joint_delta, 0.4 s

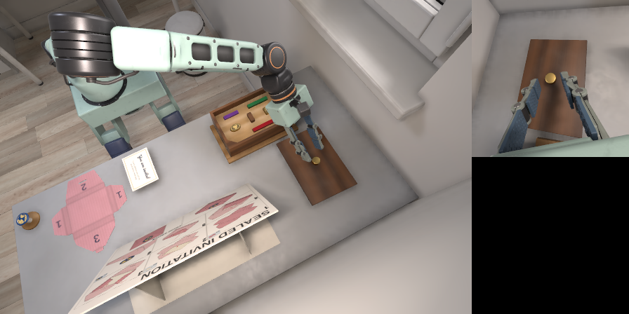R joints -14 53 55 98 82 -54 98, 512 462 73, 59 19 -79, 31 -95 0, 40. Torso joints 268. Base. Camera 718 195 748, -39 10 -92, 44 89 -9

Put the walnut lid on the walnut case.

R489530481472481511498500 B500500500
